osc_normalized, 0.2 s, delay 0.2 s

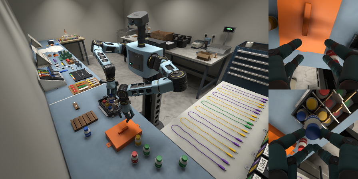R 396 63 184, 0 0 -100, -71 -71 0, 23, tips 19 -20 130, 19 19 131, -19 4 131, -19 -6 131. L 425 273 129, 0 -1 -100, 20 -98 1, 42, tips 19 29 131, 19 -29 131, -19 -29 131, -19 28 131. Base. Camera 723 779 768, -49 -65 -57, -79 62 -3

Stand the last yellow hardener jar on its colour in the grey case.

[-0.003, 0.006, -0.002, 0.000, 0.000, 0.000, 0.85, 0.000, 0.000, 0.000, 0.000, 0.000, 0.000, 0.000, 0.000, 0.000, 0.000, 0.000, 0.000, -0.007, 0.262, -0.039, -0.005, -0.009, 0.262, 0.26, 0.000, 0.000, 0.000, 0.000, 0.000, 0.000, 0.000, 0.000, 0.000, 0.000, 0.000, 0.000, 0.000, 0.000, 0.000]
